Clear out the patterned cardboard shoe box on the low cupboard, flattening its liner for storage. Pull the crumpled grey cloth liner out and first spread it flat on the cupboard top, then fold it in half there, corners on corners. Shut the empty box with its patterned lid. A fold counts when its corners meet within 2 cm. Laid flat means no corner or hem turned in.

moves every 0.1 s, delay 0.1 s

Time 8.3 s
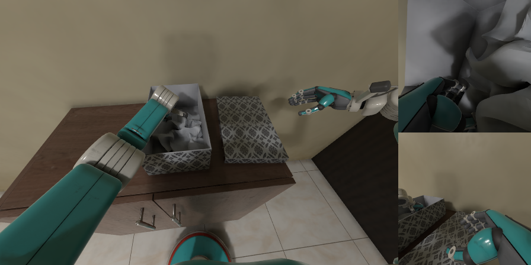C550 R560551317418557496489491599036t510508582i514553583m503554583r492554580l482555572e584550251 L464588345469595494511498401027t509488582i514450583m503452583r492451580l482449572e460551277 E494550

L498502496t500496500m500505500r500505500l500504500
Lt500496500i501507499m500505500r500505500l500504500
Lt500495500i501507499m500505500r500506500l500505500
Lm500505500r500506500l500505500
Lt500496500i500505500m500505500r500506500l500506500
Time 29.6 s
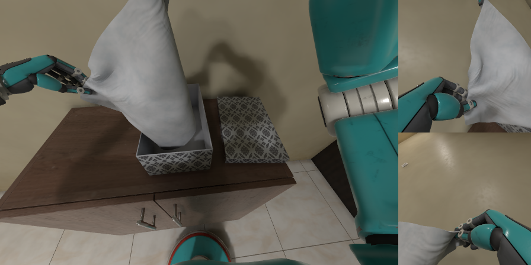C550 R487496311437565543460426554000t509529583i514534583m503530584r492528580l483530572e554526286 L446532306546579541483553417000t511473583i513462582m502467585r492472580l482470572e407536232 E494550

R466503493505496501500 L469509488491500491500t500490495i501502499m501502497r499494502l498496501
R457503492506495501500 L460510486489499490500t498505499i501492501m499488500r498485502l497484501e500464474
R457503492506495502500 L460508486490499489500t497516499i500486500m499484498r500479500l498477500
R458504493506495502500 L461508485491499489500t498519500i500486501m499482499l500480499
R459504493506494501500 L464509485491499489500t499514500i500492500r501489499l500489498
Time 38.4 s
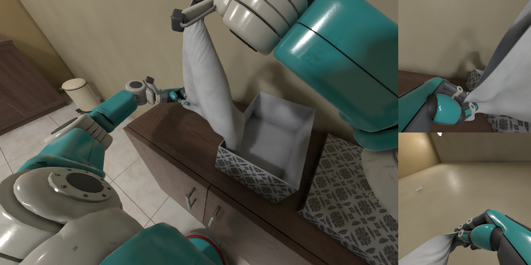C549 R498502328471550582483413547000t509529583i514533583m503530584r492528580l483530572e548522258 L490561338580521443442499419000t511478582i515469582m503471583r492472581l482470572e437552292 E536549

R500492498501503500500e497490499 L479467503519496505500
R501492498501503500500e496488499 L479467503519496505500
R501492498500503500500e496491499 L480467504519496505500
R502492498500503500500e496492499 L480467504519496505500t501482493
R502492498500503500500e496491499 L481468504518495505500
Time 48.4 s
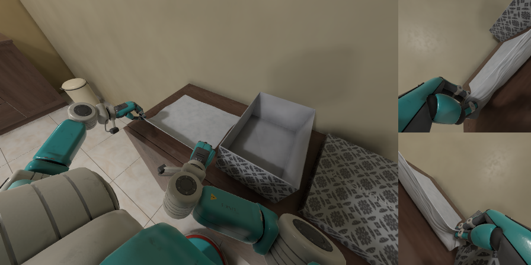C549 R500580302513585551536448577000t510530582i515535584m503529583r492528580l483530572e537569247 L447580340543585531444551435000t512477582i515468583m503471583r492472581l482470572e424561266 E536549

R495518492496500503500 L495517491496502502500
R497512494 L497511494497501502500
R499505496499500501500
hold
hold
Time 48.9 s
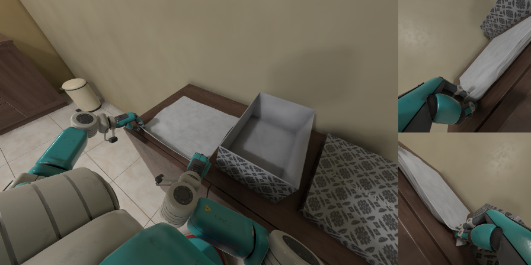C549 R498588299510588546539454580000t511531582i515535584m503529583r492528580l483530572e534573243 L445588336540588524441545433000t512477582i515468583m503471583r492472581l482470572e425562266 E536549

hold
R500499499
hold
L500499499
L500499500
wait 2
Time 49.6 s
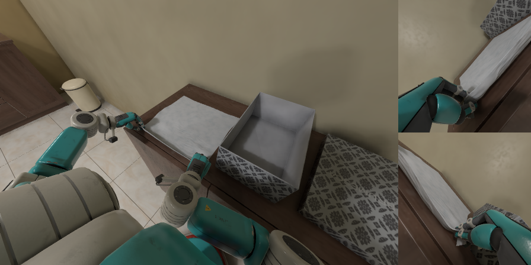C549 R498588299510588546539454580000t511531582i515535584m503529583r492528580l483530572e534573243 L445588337540588524441545433000t512477582i515468583m503471583r492472581l482470572e425562266 E536549

hold
Rt501514494i498490496m500499498r499505502l498504501 Lt499488496i498507497m500501499r499495501l498496501
Rt499492502i500509502m499517503r497520504l495517502 Lt498506502i500489503m498483504r497479504l495481502
Rt499468501i500528500m499534501r498535502l497532498 Lt498525501i501471502m499467502r497465502l498468499
Rt500462499i501531498m499534500r500534499l500530496 Lt498532499i499466499m500462499r499468499l501471496
Ri500525497m501522498r502520498l502519495 Lt499525498i499474497r502478496l503480494
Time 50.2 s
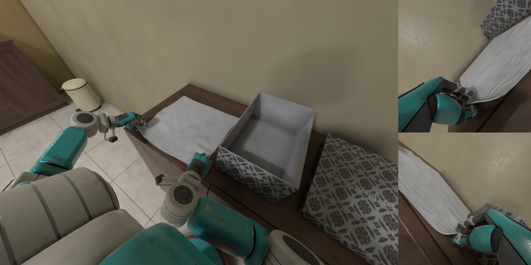C549 R498588299510588546539454580028t509515585i514552585m501552586r489554584l478554574e534573243 L445588337540588524441545433030t510489584i516449586m502448586r489446584l478446574e425562266 E536549

Rt500477496m501512497r503510497l502509496 Lt499519497i498488497r503489497l502491496
Rt500477494l502505497 Lt500519496r502495498l501494497
Rt500476493 Lt500517495i499498499
Rt500475492 Lt500515495
Rr500501500 Lt500514495
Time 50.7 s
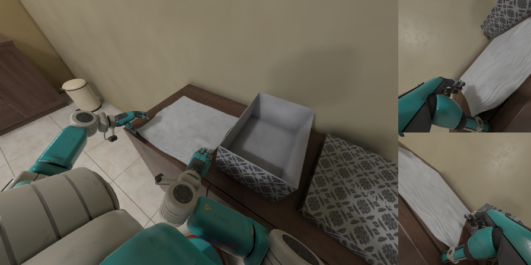C549 R497587299510588546539454580062t510498583i514570582m502570582r492570580l482567569e534573243 L445587337540588524441545433063t510504582i514431582m503430583r492430580l481432568e424562266 E536549

Rt499482493 Lt499513495
Lt499512495
Rt500484492
Rt499485493
Lt499507496
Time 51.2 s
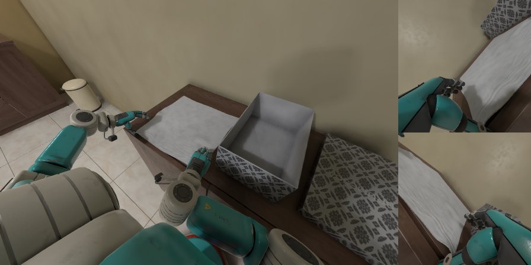C549 R497587299509589545539455580063t510490580i514570582m502570582r492571580l482567568e533573244 L445587337540589524441544433064t510511580i514430582m503430583r492430580l481432568e424561267 E536549

Rt499490495
Rt500492496 Lt499504498
Rt500495497 Lt499501499
Rt500497498 Lt499500500
Rt500499499 Lt499499500
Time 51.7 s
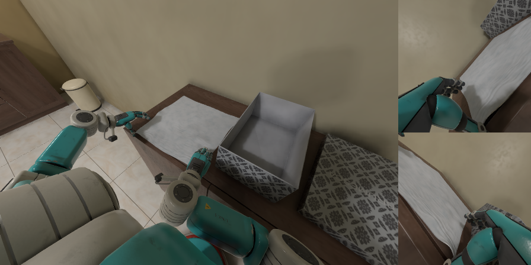C549 R497587299509589545539455580063t510484578i514570582m502570582r492571580l482568568e534573243 L445587337540589523441545433064t510513579i514430582m503430583r492430580l481432568e424562266 E536549

Rt500501500 Lt499498501
Rt501501501 Lt499498501
R500501498t500502501 L500500498t499497501
R499500497t500503501 L500499496t499496501
R498499496t500504501 L499498495t499496502
R498498496t500504501 L498497495
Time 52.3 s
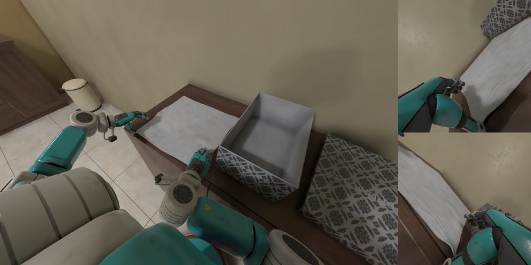C549 R497587299510589545539455580063t510487579i514570582m502570582r492571580l482568568e534573243 L445587337540589523441545433064t509511580i514430582m503430583r492430580l481432568e424562266 E536549

R498497495t501505501e496504496 L498496495t500497501
R498496495t501505502e494505495 L498496495t501499500
R498496495t500502501e495503496 L498496495t501500500
R498496495 L498496495
Rt500499500 L499496496
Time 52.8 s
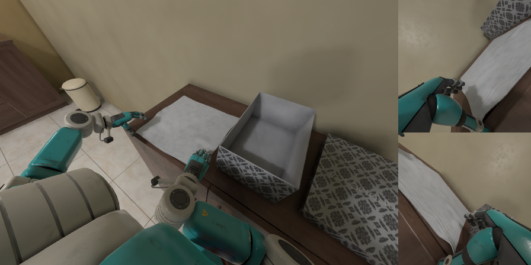C549 R496586297510588546539454580063t510493581i514570582m502570582r492571580l482568568e532575241 L443586335540588524441545433064t510507581i514430582m503430583r492430580l481432568e424561264 E536549

L500498497
hold
hold
hold
R500499498e502496506
Re507489513
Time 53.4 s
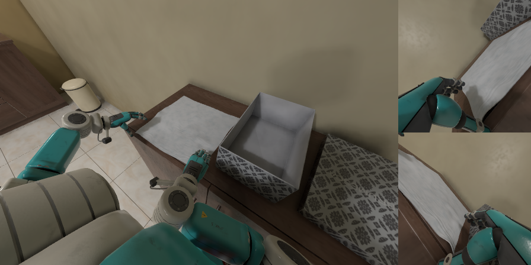C549 R496586296510588546539454580063t510492581i514570582m502570582r492571580l482568568e532575241 L443585334540588524441545433064t510508581i514430582m503430583r492430580l481432568e423561263 E536549

Re509484518
Re508481519
R500500499e506480518
R498504501498503504500e499488511 L503504497497498501500
R496510503495507508500 L507510495493496502500
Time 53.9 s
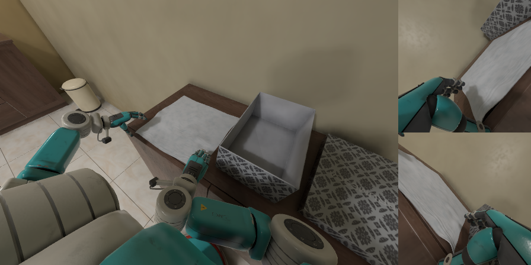C549 R496585296510588546539454580063t510492581i514570582m502570582r492571580l482568568e536567249 L443585334540588524441545433064t510507581i514430582m503430583r492430580l481432568e423561263 E536549

R495513504494509510500 L510513493490495503500
R495513504494509511500 L510513493490495504500
R497512502496506508500 L507512495493497503500
R498511500 L503511497
R497507494 L498507495
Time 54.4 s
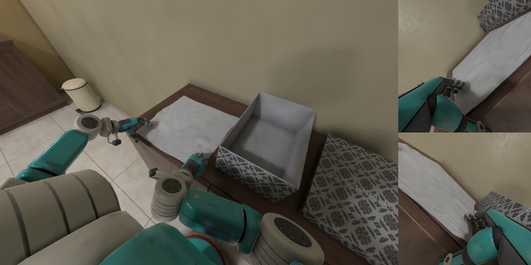C549 R493591298502593537554468577063t510492581i514570582m502570582r492571580l482568568e531568248 L447591332535593514444532424064t510508581i514430582m503430583r492430580l481432568e422560262 E536549

R493502489 L494502490
R491501486m500497501 L493501488
R490500485r499497501 L492500488m499504501r500503501
R490500485m500495502r499496501 L492500488m499505501r500504502
R490500485m500494502 L492500487m499506501r500505502
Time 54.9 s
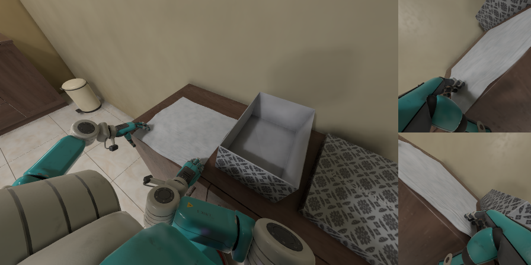C549 R490593294501593537555468577063t510492581i514570582m503573582r492573580l482568568e528570247 L444593328534593513444532423064t510508581i514430582m503427582r492427579l481432568e422561259 E536549

R490501484r500496501e493501498 L493500487
R490502485m500493501r500496501 L493500488m500506501r499506501
R493499489502499501500 L494498491500501497500m500506501
R498495493506498501500m500492501r500495501 L496496495501501493500r499506501
R505495500510496504500m499494501e511507493 L498495501505501491500m500504501r500504501
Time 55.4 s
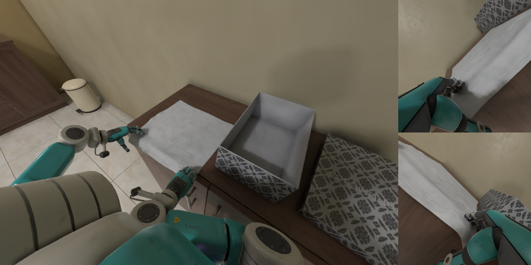C549 R485593288501592539555468577063t510492581i514570582m503571582r492570580l482568568e525571246 L441593323536592513445533423064t510508581i514430582m503431582r492430580l481432568e422561254 E536549

R512497505512495507500m500501500r500501500e520510489 L499494505510501491500m500500501r500500501
R516499507512494509500m500504500e524510487 L498495507513500492500m500497500r500497500
R516499508512494509500r500503499e524508487 L498496508513499492500
R513500508512495507500e519507487 L500497508512500492500
R510500507511495504500r500501500e512506488 L503498507511500492500m500499499r501499499
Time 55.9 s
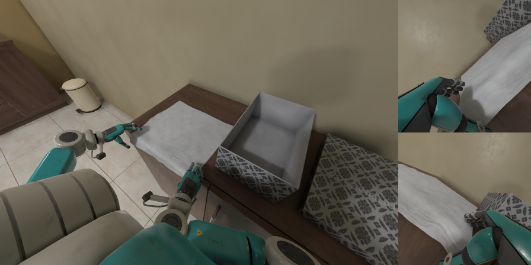C549 R490592291486582555553459574063t510493581i514570582m503569583r492569581l482568568e535575240 L440591326550582528451553431064t510507581i514430582m502431583r491431581l481432568e426567256 E536549

R508500507509496503500e509505489 L505499506511501492500
R508500507509496502500e507504490 L506499506510501492500m500499500
R506500505506498501500e504503494 L504499504507500494500
R503500502503499501500
hold
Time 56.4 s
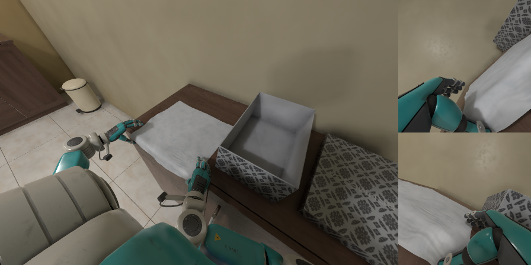C549 R494592295478572566550450571063t510493581i514570582m503570583r492570580l482568568e540578235 L442590330560569541459570442064t510508581i514430582m502430583r492430580l481432568e431571260 E536549

hold
hold
hold
hold
R499499499
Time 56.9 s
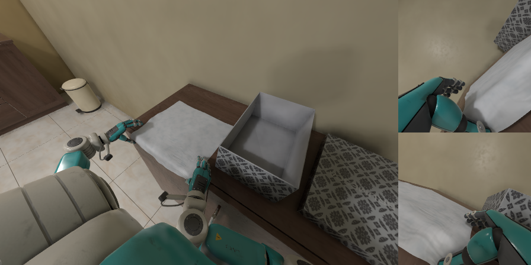C549 R494592295477571567550450570063t510493581i514570582m503570583r492570580l482568568e540578235 L442590330561568541459571443064t510508581i514430582m502430583r492430580l481432568e432571260 E536549

hold
R500499499
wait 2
R498490496498503496500e491501500 L499489496499500502500
R496480495495506492500e483502501 L498480496497499504500
R499477502493507490500e481498508 L504478501497499505500
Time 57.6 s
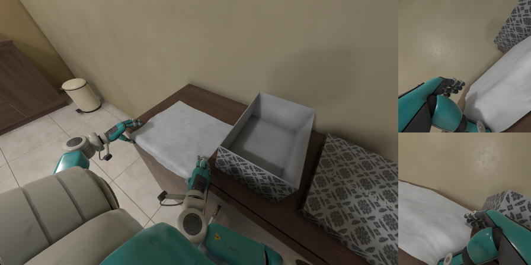C549 R494592295478571567550450570063t510493581i514570582m503570583r492570580l482568568e539578235 L442590330560568541459571442064t510508581i514430582m502430583r492430580l481432568e431571259 E536549

R504481513493507490500 L512481509497499505500
R509490522493506490500e490488521 L519491518497498504500
R511499525493506491500e493486520 L521500521497498504500
R509506517e496491512 L515506514
R504508507499502498500 L507509505
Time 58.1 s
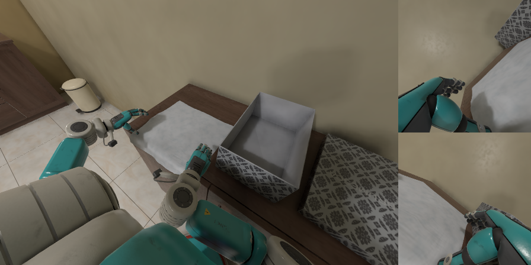C549 R497584303501582557550450571063t510493581i514570582m503570583r492570580l482568568e532574242 L448583336553576537455563437064t510508581i514430582m502430583r492430580l481432568e428568262 E536549

R504506503 L504506502500500500500
R506503506 L504503505
R508503511 L506503508
R508502512t497501500 L506501508t500502500
R506497508t495503501 L505496505t499502499
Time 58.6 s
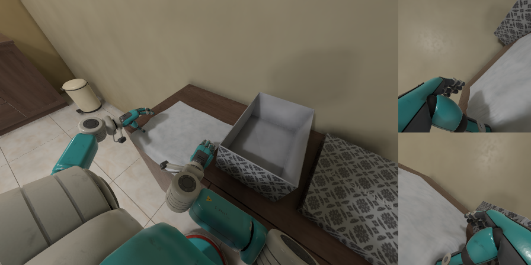C548 R499586308503583556551450571063t514490580i514570582m503570583r492570580l482568568e533573244 L451585341552577537454562436064t511506582i514430582m502430583r492430580l481432568e430568267 E536549

R502491500501499500500t494504501e505496505 L501491500t498502499
R493490483503497504500e507501498 L490489487502501498500e494497489
R485493466504496507500t500501500e505508489 L479491473504501496500e494500480
R481502458505495510500t501499500e500517478 L473498465505502494500t500499501
R481510461505494511500t502499500e496522467 L472507465504502494500
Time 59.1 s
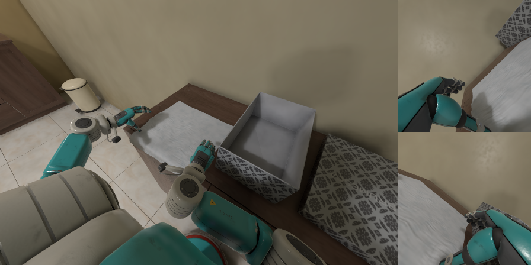C549 R497583302496581558551451571063t508493581i514570582m503570583r492570580l482568568e535574242 L447581336554575538455564438064t510509581i514430582m502430583r492430580l481432568e427567261 E536549

R488520474504494510500e496520467 L481518476503502495500
R495526488503495507500e499513474 L492524488503501497500
R499520496 L499518496502501498500
R500508498501499502500
R500500499500500501500
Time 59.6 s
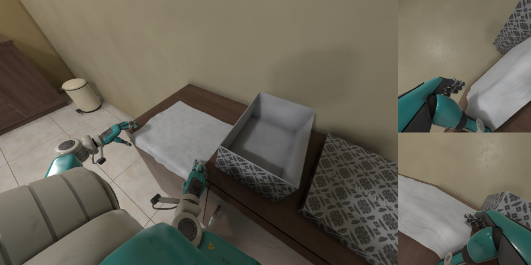C549 R492592292480576562551454573063t510492581i514570582m503570583r492570580l482568568e534582229 L439589327561568541459571443064t510508581i514430582m502430583r492430580l481432568e430571257 E536549

hold
hold
hold
hold
hold
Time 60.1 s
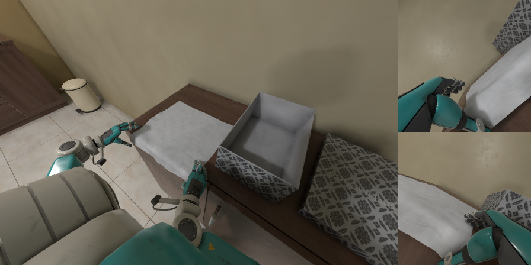C549 R491592292479576562552455573063t510492581i514570582m503570583r492570580l482568568e534582229 L439590327561568541459571443064t510508581i514430582m502430583r492430580l481432568e430571257 E536549

L500499498
hold
hold
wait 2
L506482502499500503500
L513467505499501506500
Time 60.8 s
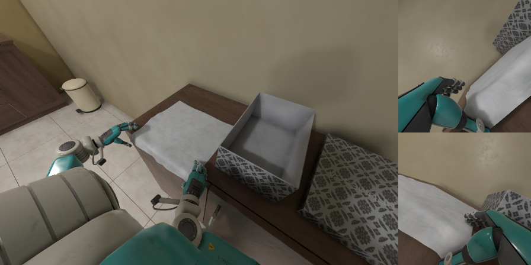C549 R491592292479576562552455573063t510492581i514570582m503570583r492570580l482568568e534582229 L439590327561568540459571443064t510508581i514430582m502430583r492430580l481432568e430571257 E536549

L525469511499502507500
L535480518499502506500
L542488522499501506500
L545492523499501506500e498491524
L546496521499501505500e499490527
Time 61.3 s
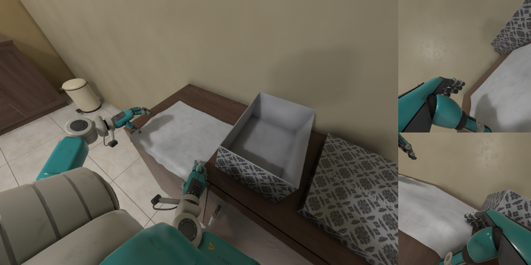C549 R492592292479576562552455573063t510492581i514570582m503570583r492570580l482568568e534582229 L451579333555575537450565442064t510508581i514430582m502430583r492430580l481432568e427567260 E536549

L547500520499501504500
L548502519499501504500
L548502519499501504500
L547502519499501504500
L546502519499501504500
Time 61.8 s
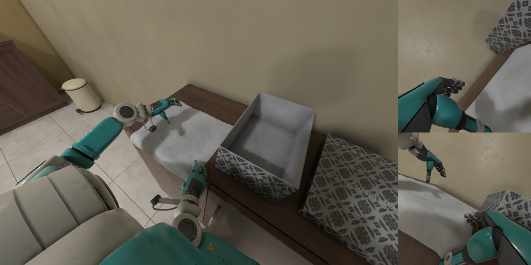C549 R491592292479576562552455573063t510492581i514570582m503570583r492570580l482568568e534582229 L478579346548581534443558442064t510508581i514430582m502430583r492430580l481432568e429562276 E536549

L546503519499501504500
L547504519500501504500
L545508520500501503500
L541512519500501502500
L526513511500501501500
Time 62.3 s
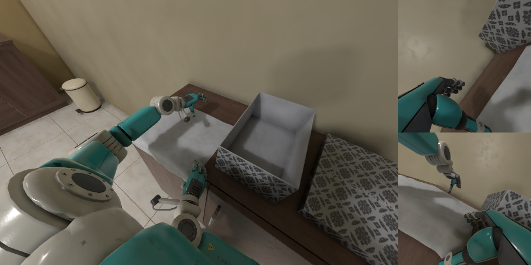C549 R491592292479576562552455573063t510492581i514570582m503570583r492570580l482568568e534582228 L499581356543584533439554442064t510508581i514430582m502430583r492430580l481432568e446562291 E536549

L511511503
L503506501
R500500499 L504504503
L505504505
L506504506
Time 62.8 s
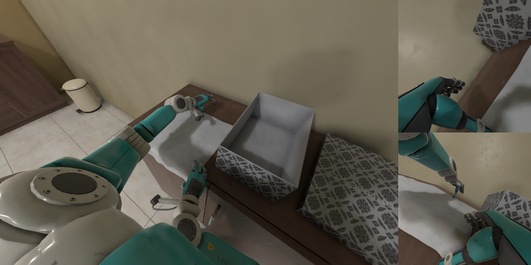C548 R491592292479576562552454573063t510492581i514570582m503570583r492570580l482568568e534582230 L508585362542585532438553442064t510509581i514430582m502430583r492430580l481432568e456563296 E536549

L506504505t499495502
L506504504t497492503
Lt497490504
Lt497488504
Lt497487504
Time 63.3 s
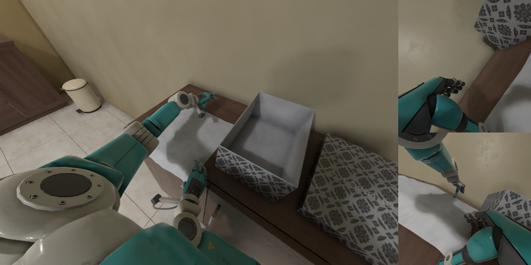C548 R491592292479576562552455573063t510492581i514570582m503570583r492570580l482568568e534582230 L510585365541586531437552442064t512515579i514430582m502430583r492430580l481432568e461562298 E536549

Lt497487503
Lt497489502
Lt498493501
Lt499499501
Lt500503500
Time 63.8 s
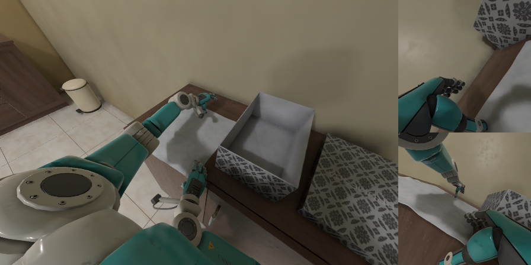C549 R491592292479576562552455573063t510492581i514570582m503570583r492570580l482568568e534582229 L511586365542585531437552442059t509499583i514430582m502430583r492430580l481432568e461562297 E536549

Lt500506499
Lt501508499
L494497496t501510498
L481488491499499499500t501511498
L467482486t501511497
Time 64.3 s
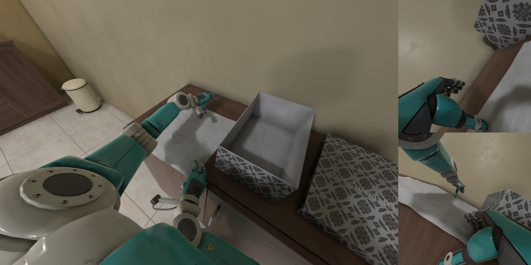C549 R491592292479576562552455573063t510492581i514570582m503570583r492570580l482568568e534582229 L510586364542585532437553442060t509500583i514430582m502430583r492430580l481432568e460562297 E536549

L457483481498498499500t501504499
L452489479498498499500t501500500
L452495478497498499500
L453499478497497498500
L453500477497497499500
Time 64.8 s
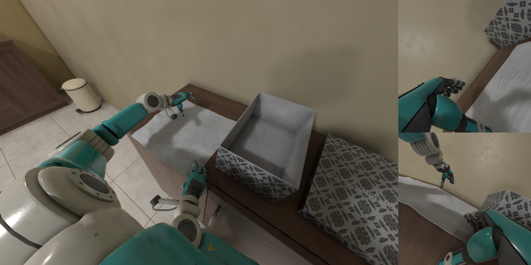C549 R491592291479576562552455573063t510492581i514570582m503570583r492570580l482568568e534582228 L486580355543585529441551438064t510508581i514430582m502430583r492430580l481432568e437559288 E536549

L452501476497497499500
L452502476496497499500
L451502476496497499500
L452502476497497499500
R500499500500501499500 L454505475497497499500
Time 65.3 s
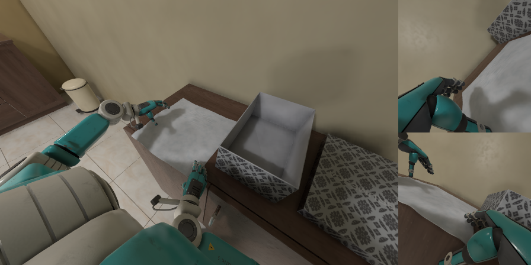C549 R491592292479576562552455573063t510492581i514570582m503570583r492570580l482568568e534582229 L461581343544586526446549432064t510508581i514430582m502430583r492430580l481432568e425558273 E536549

R500498503500502497500 L458510473
R500498507499502496500 L466518475498499499500
R502498509499502496500 L478530481
R503499508499502497500 L489533489
R502502504 L497524495
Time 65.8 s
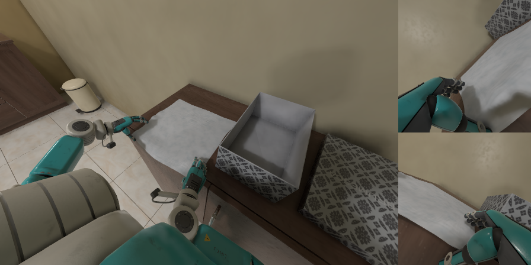C549 R492592295485577562551453572063t510492581i514570582m503570583r492570580l482568568e533581231 L444589333544586525448547429064t511508581i514430582m502430583r492430580l481432568e424563261 E536549

R500504500 L500513498
R500506498 L500508498
R499506498 L500508498m500504501r499503501
R498503496 L498506496r499505502
R496501495 L496505493i500503501m500508502r499507503
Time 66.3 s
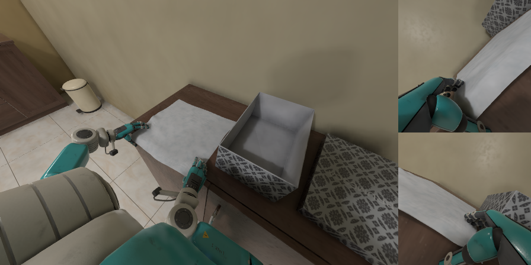C548 R492594296486578561552453571063t510492581i514570582m503570583r492572580l482568568e532581232 L443596332545585526449549429064t510508581i514427581m503424581r493424578l481432568e427567262 E536549

R496500493 L495504491i500505502m500511503r499509504
R496498493501499501500m500499500r500497500 L495502491499500500500i500507503m499513503r498512504
R498494496502498502500 L497498493502500497500i500508503m499515503r498514505
R501493499504497502500r499497501 L498495496506500494500i500508503m499516503r498514504
R505495501506497503500 L499494498509501491500i500506502m500514502r499513503
